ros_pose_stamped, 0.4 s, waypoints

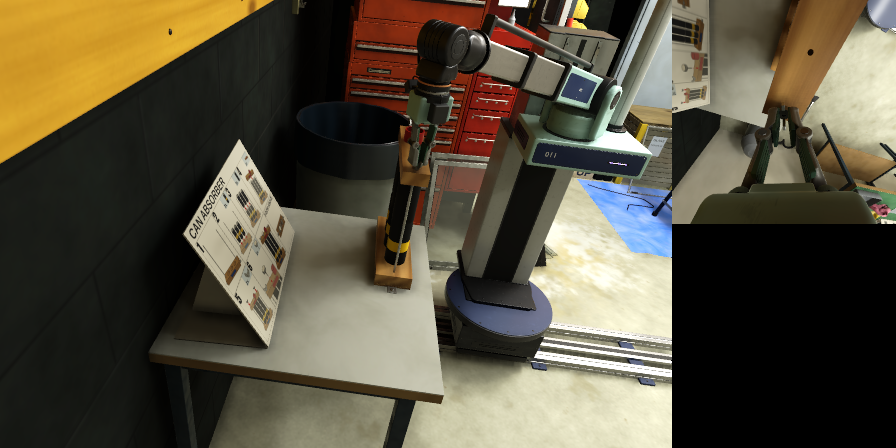R 628 -520 344, 0 0 -100, -42 91 0, 11. Camera 1521 -625 731, -84 -5 -54, -12 99 9
pose: {position: {x: 0.6279, y: -0.5199, z: 0.3438}, orientation: {x: 0.215, y: -0.977, z: -0.001, w: 0.002}}
gripper: {position: 0.0114}

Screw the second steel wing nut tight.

pose: {position: {x: 0.6280, y: -0.5195, z: 0.3504}, orientation: {x: 0.216, y: -0.976, z: -0.001, w: 0.002}}
gripper: {position: 0.0183}
